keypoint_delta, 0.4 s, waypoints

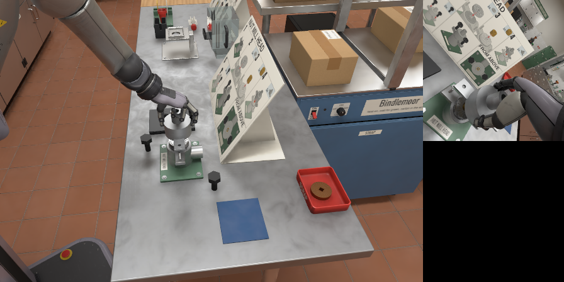R -96 530 649, 0 100 0, 99 0 11, 62, tips 13 3 105, 20 77 106, 4 77 105, -8 36 47. Base. Camera 1491, -1 68 73, 100 1 0

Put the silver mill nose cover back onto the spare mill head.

R497513510515500503485500499t502534494i498481500m501482497r500499500 B500500500
